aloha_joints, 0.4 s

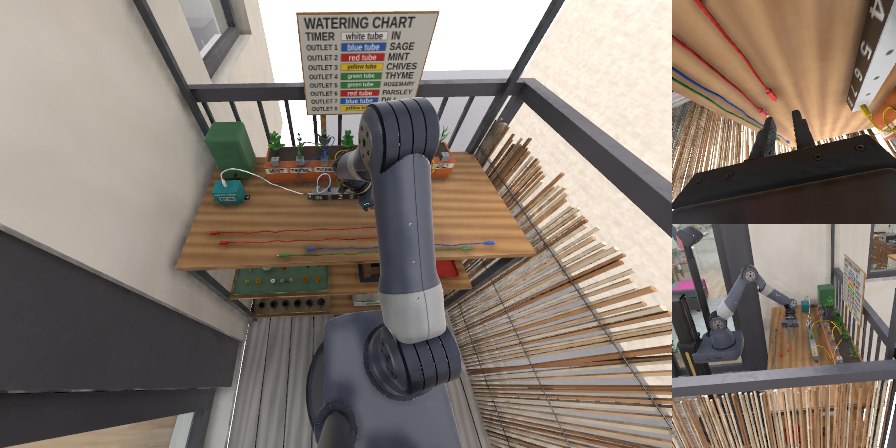R joints -12 47 84 -37 68 -52, 513 -34 83, -9 -59 -80, 99 -12 -2, 26. Torso joints 530. Base. Camera 14 150 697, 58 -3 -81, -4 -100 0
[-0.203, 0.826, 1.458, -0.646, 1.192, -0.904, 0.23, 0.530, 0.000, 0.000, 0.000]

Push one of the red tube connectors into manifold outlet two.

[-0.314, 0.884, 1.587, -0.838, 1.122, -0.726, 0.23, 0.530, 0.000, 0.000, 0.000]
